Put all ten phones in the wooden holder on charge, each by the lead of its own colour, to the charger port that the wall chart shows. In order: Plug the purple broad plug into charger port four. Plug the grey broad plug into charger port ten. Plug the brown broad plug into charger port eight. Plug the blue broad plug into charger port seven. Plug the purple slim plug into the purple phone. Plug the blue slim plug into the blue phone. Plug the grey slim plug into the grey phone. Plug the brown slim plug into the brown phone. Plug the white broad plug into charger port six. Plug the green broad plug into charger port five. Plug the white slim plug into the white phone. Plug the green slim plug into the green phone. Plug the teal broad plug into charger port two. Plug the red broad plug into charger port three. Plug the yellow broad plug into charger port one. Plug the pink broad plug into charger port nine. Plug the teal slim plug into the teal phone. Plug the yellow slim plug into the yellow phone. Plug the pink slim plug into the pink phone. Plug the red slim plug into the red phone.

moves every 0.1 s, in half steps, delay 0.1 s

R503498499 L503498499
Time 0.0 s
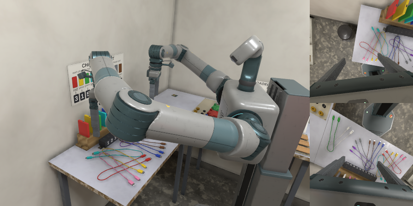C524 R507616529500600500482500402128e550561601 L457609436500600500518500598128e494553359

R503494499 L503494499
R503484499e497488498 L503482499e498488503
R501468498e497470498 L501466498e498472503
R501450498e497454498 L501448498e498456503
R503434499e497444498 L503436499e499444506
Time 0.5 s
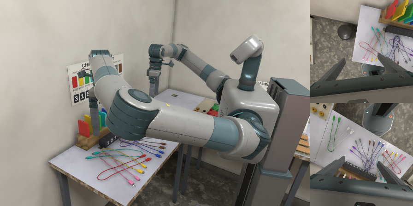C524 R507614529500600500482500402128e550559601 L457607436500600500518500598128e494551360

R503430499e497442498 L503432499e499442506
R503434499e497442498 L503436499e497442505
R503438499e497442498 L503438499e498444503
R501440498e497444498 L503440499e498444503
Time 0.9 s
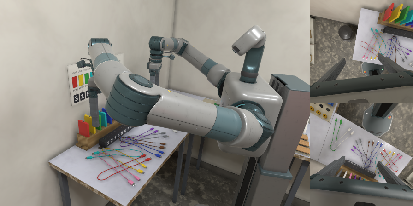C524 R507602529500600500482500402128e550548601 L457596436500600500518500598128e494540360

R501442498e497446498 L503442499e498446503
R503444499e497448498 L503444499e498448503
R503446499e497448498 L503446499e498450503
R503446499e498450499 L503446499e498450503
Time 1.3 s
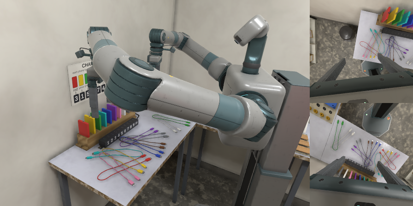C524 R507594529500600500482500402128e550541601 L457588436500600500518500598128e494533360

R503448499e497452498 L503448499e498452503
R503454499e496456500 L501454498e496454502
R503466499e496462500 L501466498e495462501
hold
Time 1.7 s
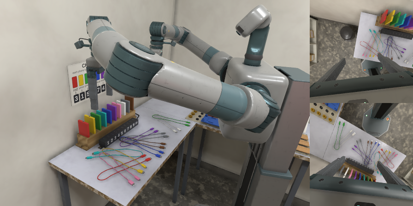C524 R507586529500600500482500402128e550533601 L457580436500600500518500598128e494525360

hold
L503496499
hold
hold
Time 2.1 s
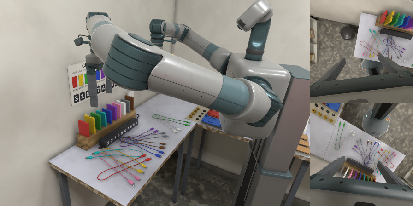C524 R507585529500600500482500402128e550530601 L457578436500600500518500598128e493522360

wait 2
B500499497
B502497485
R503498499 B504493468
B506489452
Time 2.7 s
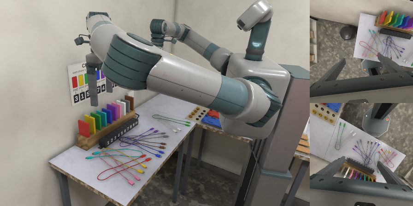C524 R509584532500600500479500402128e556530605 L456578440500600500521500598128e489522367

B508486442
B508485435
B508484434
B507486439
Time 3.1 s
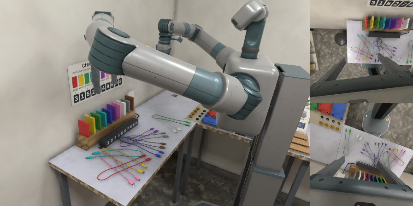C524 R520585554500600500465500407128e575530617 L454578471500600500535500594128e477522389

B506488450
B504492464
B503496481
hold
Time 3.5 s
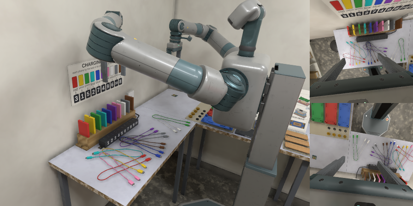C524 R535584573500600499451499413128e599530626 L458578501500600499549501587128e467522416

hold
hold
hold
hold
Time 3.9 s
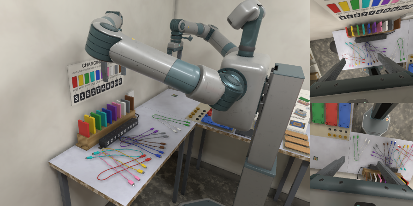C524 R536584572500600500450500413128e600530627 L457578501500600500550500587128e466522418

hold
hold
hold
R498514492500510500460 L507516497503500502460
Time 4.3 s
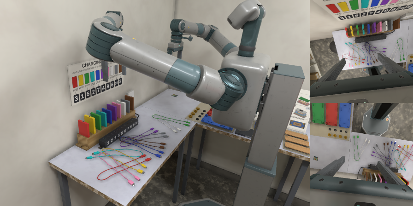C524 R536584573500600500450500413128e600530627 L458578502500600500550500587128e466522418

R494532487500524500460 L514538499508500502460
R487566476500548500460 L526576499514498504460
R477594465500568500460 L535608500520498505460
R472618457500586500460e442536491 L542634500525498506460e484574446
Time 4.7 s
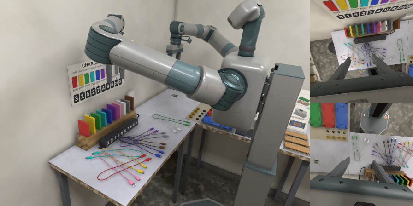C524 R535589572500600500441500419087e599531627 L459583502499600503550498587074e466525415

R468630453500594500474e436544490 L547648500528498508478
R469636451500600500500e431550487 L551654500531496507500
R470640449502600501500e424558482 L555656502531496507500
R468640448502602501500e424566482 L556656503531496507500
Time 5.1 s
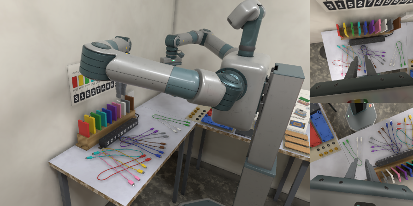C524 R529611564501600500407501463029e586539625 L466609503494598519548487587026e463540404

R467640450501602503500e425576478 L555654502531498507500
R466640452499602502500e428582476 L550640502527498505500
R466640452499602502512e428588468 L544618501523500504500
R469640451501600503500 L532582501517500503500
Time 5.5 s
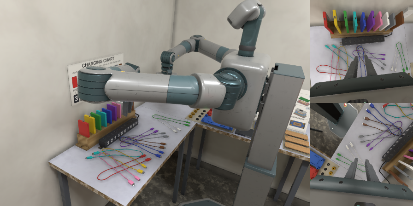C524 R524631557501600500401501511029e577548622 L473630503490594532548476585026e462553400

R468640453501594503500 L521550501512500503500
R472634457501580503500 L512522500
R477624465499560502500
R485600475499538502500
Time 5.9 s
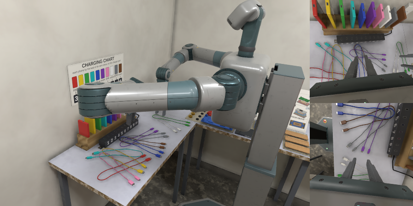C524 R519653550501600500419500559041e566563616 L477641503489591539548471583026e463562397

R492574486e484552481
R497544493501508503500
R501524498
hold
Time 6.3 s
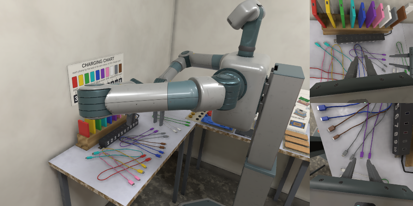C524 R517667547501600500430501571041e563573613 L477641503488591540548470583026e463562397

hold
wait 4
R504496500 L504496500
hold
hold
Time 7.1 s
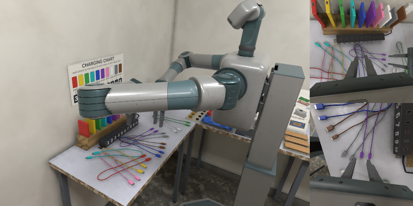C524 R517669547500600500430500571041e563574612 L477641503488591540548470583026e463562397

hold
hold
R503508499500500500486 L506496501501500498500
R501518498 L511496504500500496500
R501536498 L520494510501502494500
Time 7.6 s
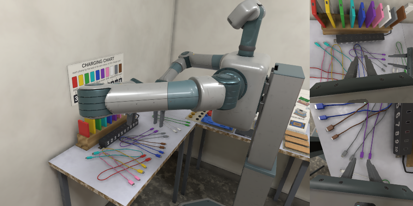C524 R517669547500600500430500571029e563574613 L477641503489591540548470583026e463562397

R501548498 L527492514502504489500
R501550498 L533490515503504488500
R502542501 L536490517504504486500
R503528499 L539490517504504486500
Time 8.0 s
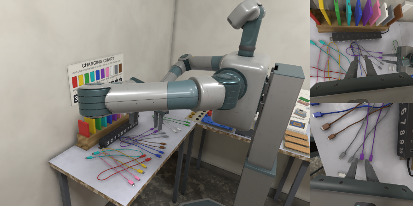C524 R517676546500600500430500571027e563578611 L481640505495591541547466581026e462562398

R502516501 L539490517504506486500
L539490517505506484500
R503502499500500500472 L538490518507506485500
L538490518507504485500
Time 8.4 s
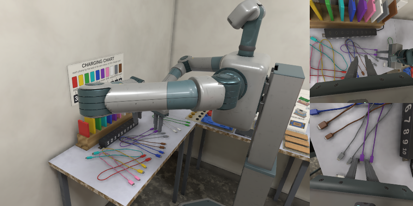C524 R517679546500600500430500571020e563581611 L488639508504590543547460579026e462563399

R503496499 L540490519504504486500
R503486499 L541490518504504486500
R500472500499500502500 L541490518504506486500
R495448497492500505500 L541488518505506484500
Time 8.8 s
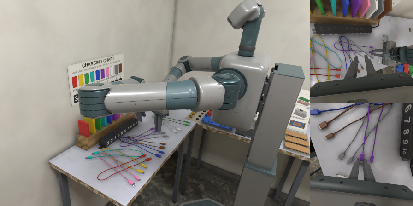C524 R517678546500600500430500571015e563581611 L493638511511589545545455577026e462564400

R489430491482500510500e531464530 L539488517505506484500e498502511
R477418479463500520500 L539488517507504485500
R465414469444502531500 L538488518506504487500
R454414461427502540500 L537490520506504487500
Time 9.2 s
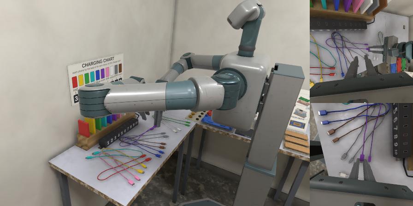C524 R514668544494599489430504571015e567576615 L498636514519586547543449575026e462564402

R448410459418504547500 L536492522504504486500
R444410457415504549500 L525502524504504489500
R443412459416504547500 L513510529503504490500
R445430460429504541500e578572510 L498522534
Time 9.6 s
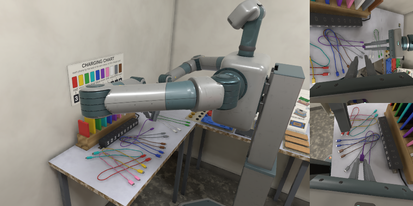C524 R507655537473582449428518567015e586581625 L503635517526583548541445572026e461566404

R450452463445504533500 L489528538
R463478468466504522500 L485528533
R478494475 L487522525
R489500484 L493512515
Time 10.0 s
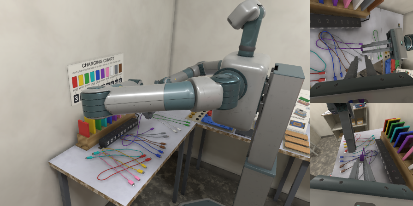C524 R499648532460559429426524562015e596591625 L502640523529583549541444572026e461569409

L498506508
hold
hold
hold
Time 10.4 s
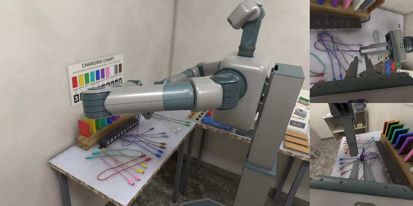C524 R498648531459557428425525562015e596593625 L501641525528583549541444572026e461570411

L501498498
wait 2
L502498497
R501498498499500502500
hold
L501498498
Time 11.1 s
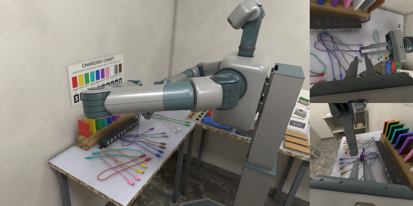C524 R498648531459557428425525562015e595593625 L501641524528583549541444572026e461570410

hold
hold
L499500502
L494504506
L489508514
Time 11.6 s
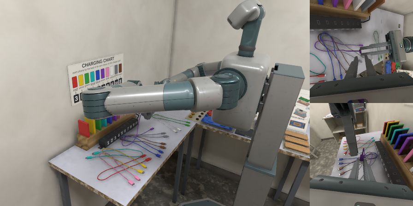C524 R498648531459556428425524562015e596593625 L500641525528583549541444572026e461571411

L483512520
L481514524
L482512522e498504522
L485510517
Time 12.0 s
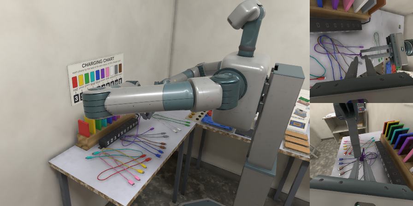C524 R498648531459556428425524562015e596593625 L498643527528583549541444572026e460572413

L491506511
hold
L499500502
hold
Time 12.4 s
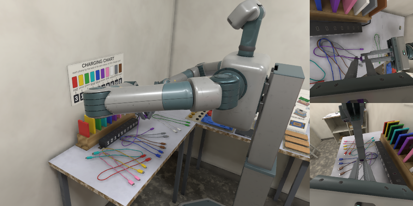C524 R498648531459556428425524562015e596593625 L496644530528583549541444572026e460572415

L501498498500500500474
hold
hold
hold
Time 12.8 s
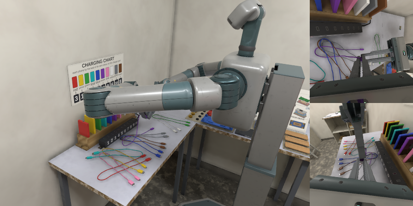C524 R498648531459556428425524562015e596593625 L496645530528583549541444572007e460572415

hold
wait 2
R503498499500500500515
hold
hold
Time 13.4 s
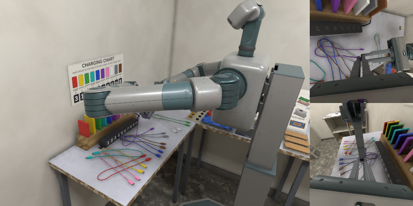C524 R498648531459556428425524562019e596593625 L496645530528583549541444572007e460572415

hold
R507496504
R516490516501500498500
R532490529507504492500 L495500497498498503500
R551492535516508481500 L484502495497498510500
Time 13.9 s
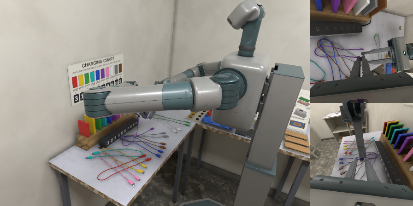C524 R499648531459556428425525562030e597593625 L496645530528583549541444572007e460572415

R567506529526514469500 L461508491492496521500
R573520511535518458500 L432514485486494536500
R574532498542522450500e446452496 L406520478481490547500
R575542487550530444500e415472479 L373526470474486563500
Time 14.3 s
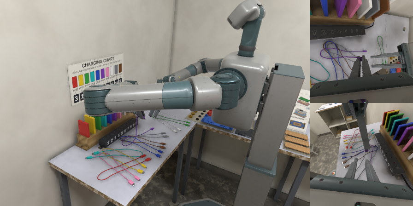C524 R508648536464569437433527569030e599584628 L491646529520586546544450574007e460570416

R580548483558536442512e384484460 L346528466471484576500
R585548483566542441500 L340528467470484580500
R586548484568544445500 L352528471473484572500
R579548485563538454500 L387534479480488556500
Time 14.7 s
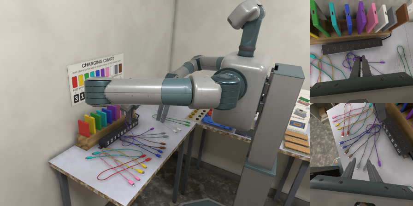C524 R522657533483594470458521588042e578580621 L466652523480593531552483584007e459564425

R568550485554532465500 L423540489487492537500
R548550489537520478500 L455540497
R530546492522512487500 L478534501
R518534497 L492522502
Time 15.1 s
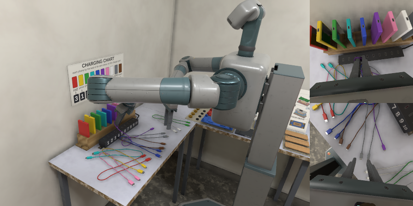C524 R532665531499600498476502597042e562583610 L453658522461589523550500587007e460567430

L499512502
R505508499
hold
hold
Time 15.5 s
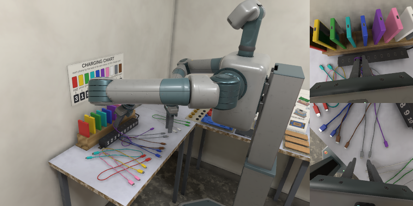C524 R533668531500600500477500597042e561585609 L453660522460589523550500587007e460568430

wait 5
L502498501
hold
hold
hold
L502510501
L502520501
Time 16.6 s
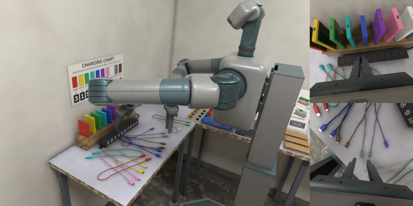C524 R533668531500600500477500597042e561585609 L453660522460589523550500587007e460568431

L502524501
L503518499
L503510499
L505504499
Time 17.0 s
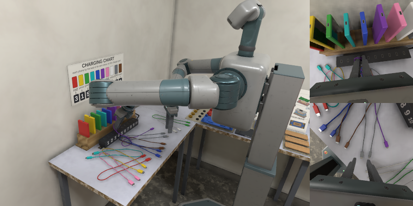C524 R533668531500600500477500597042e561585609 L453664522460589523550500587007e460570431

L507502497
hold
L507502497498500496500
L507502497495500490500
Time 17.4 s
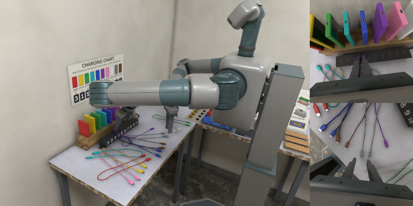C524 R533668531500600500477500597042e561585609 L453664522459588523550500587007e460571431

L504504498488500481500
L503504499484500472500e500476523
L500506500484500472500
L499508502487500478500
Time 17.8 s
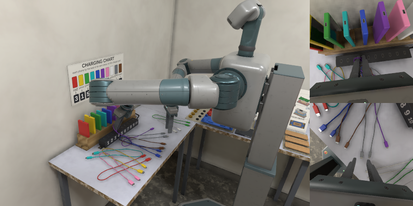C524 R533668531500600500477500597042e561585609 L452664523468593518550500587007e460568434

L502508501492500486500
hold
hold
hold
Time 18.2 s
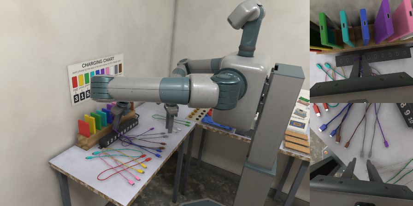C524 R533668531500600500477500597042e561585609 L452665523475596514550500587007e460567435

hold
L503512499
L503520499
L503526499
L503528499
